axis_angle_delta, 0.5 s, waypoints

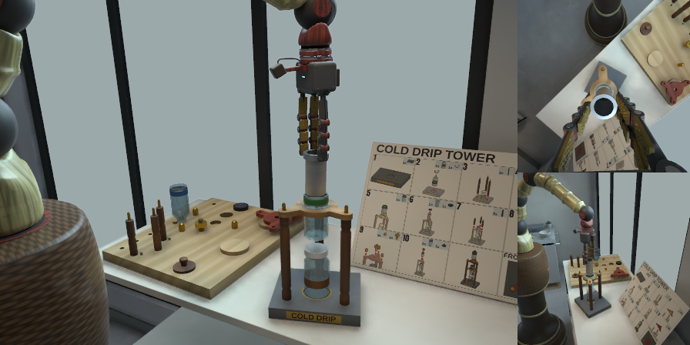R 577 -330 1175, 0 0 -100, 42 91 0, 51. Base. Camera -122 -916 1403, 64 71 -29, 73 -68 -4

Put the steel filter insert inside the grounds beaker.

position: 0.0 0.0 -3.3; rotation: -0.63 -0.78 0.06 0.1; gripper: 4.1
base: 0.0 0.0 0.0
